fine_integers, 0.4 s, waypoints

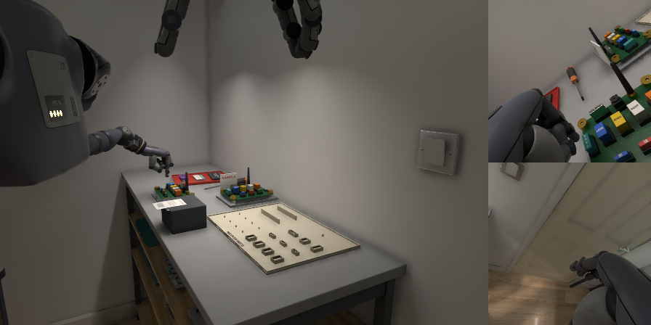R 400 -269 454, 0 0 -100, 100 0 0, 96, tips 15 -12 123, 21 106 124, 4 106 125, -13 107 122, -28 104 102. L 162 724 86, 24 10 -97, -89 -37 -25, 0, tips 21 -44 81, 17 -48 124, 6 -44 74, -10 -40 66, -22 -39 60. Base. Camera 390 -573 414, 6 97 -21, 100 -6 0
40011,-26859,45389,-22216,-22209,17,9600,1495,-1205,12306,2111,10565,12424,395,10632,12532,-1254,10668,12163,-2814,10436,10223,16166,72420,8580,-24305,16201,-2132,0,2089,-4359,8063,1736,-4758,12443,630,-4374,7438,-1032,-4010,6576,-2214,-3884,5969,0,0,0

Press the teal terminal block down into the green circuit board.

39971,-26966,45364,-22212,-22204,-3,9600,1492,-1200,12307,2112,10562,12425,393,10631,12533,-1256,10666,12164,-2815,10434,10224,12192,71533,16712,-24301,16215,-2125,0,2085,-4369,8069,1713,-4735,12443,628,-4373,7428,-1033,-4011,6562,-2205,-3875,5919,-2,5,1
